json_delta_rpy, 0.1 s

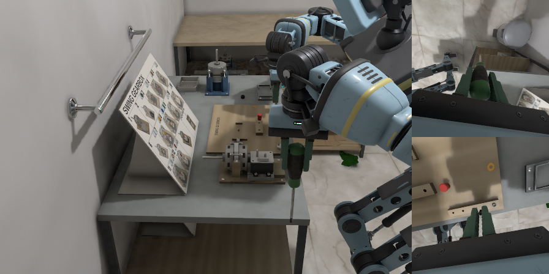R 386 -322 63, 0 0 -100, -8 -100 0, 8. L 441 349 237, -1 0 -100, 98 -19 -1, 31. Base. Camera 596 1053 721, 3 -86 -51, -100 -2 -3

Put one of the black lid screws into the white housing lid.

{"right": {"position": {"x": 5.9, "y": 20.2, "z": 5.9}, "grip": 0.00}, "left": {"grip": 0.00}}
